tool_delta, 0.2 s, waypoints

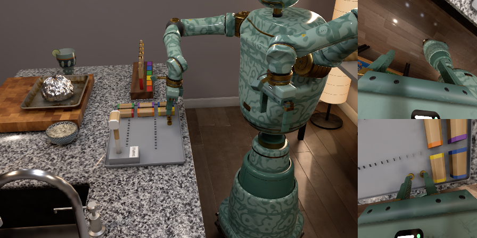R -61 773 1364, -20 98 0, -6 -1 100, 32. L 273 564 934, 0 100 0, -34 0 94, 110. Base. Camera 837, -1 52 86, 100 2 0

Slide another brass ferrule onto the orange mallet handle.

R495476507501500500501 L500500500500500500500
